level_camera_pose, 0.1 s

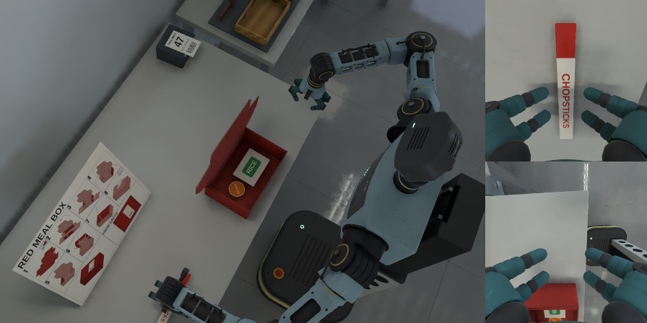R 388 1463 833, 0 100 0, 86 0 -51, 47, tips 19 -32 116, 19 32 116, -19 32 116, -19 -32 116. L -46 1573 156, 0 100 0, 89 0 -45, 43, tips 19 30 114, 19 -29 114, -19 -29 114, -19 29 114. Base. Camera 1594, 10 92 37, 99 -11 0
R597866458500600500586500449047t500500500i500500500m500500500r500500500 L489893289500600500589500455043t500500500i500500500m500500500r500500500 B500500500

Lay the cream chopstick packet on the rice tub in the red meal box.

R597866458500600500586500449048i500501500 L489895289500600500590500456043i500499500
